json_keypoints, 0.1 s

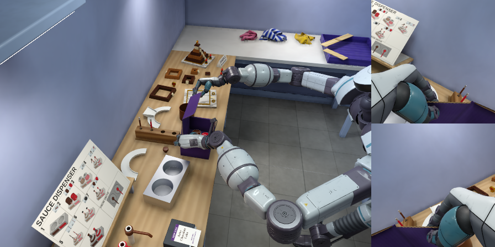R 891 -363 215, 44 69 -57, 85 -53 1, 0, tips 21 47 153, 30 64 155, 6 69 155. L 903 0 213, 40 -71 -58, -87 -49 0, 0, tips 21 -49 153, 29 -67 154, 5 -71 154. Base. Camera 684 1038 1234, 15 -74 -66, -98 -19 -1
{"right": {"points": [838.2, -446.3, 283.9, 882.0, -357.9, 215.0, 899.1, -368.4, 215.2], "thumb": [20.8, 47.1, 153.1], "index": [29.7, 64.3, 154.7], "middle": [6.2, 69.1, 154.7]}, "left": {"points": [855.3, 85.9, 281.7, 894.8, -4.5, 212.6, 912.2, 5.3, 212.7], "thumb": [21.3, -48.9, 152.6], "index": [29.5, -66.6, 154.0], "middle": [5.4, -71.5, 154.5]}, "base": [0.0, 0.0, 0.000]}

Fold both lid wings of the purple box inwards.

{"right": {"points": [802.1, -419.0, 281.4, 858.5, -337.5, 213.1, 873.7, -350.4, 213.2], "thumb": [22.2, 56.5, 149.8], "index": [29.3, 56.3, 151.7], "middle": [6.4, 65.7, 153.4]}, "left": {"points": [817.4, 60.3, 278.7, 870.5, -22.8, 209.6, 886.2, -10.4, 209.7], "thumb": [22.5, -57.5, 149.9], "index": [29.1, -61.7, 151.9], "middle": [5.7, -66.6, 152.6]}}
